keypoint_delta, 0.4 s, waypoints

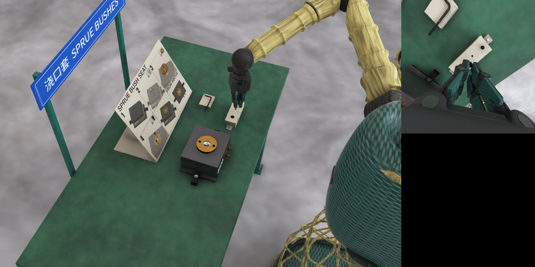R 184 1369 1268, 0 100 0, 99 0 17, 8. Camera 1477, 2 78 62, 100 -2 0

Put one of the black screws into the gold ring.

R456454436509500503494500500
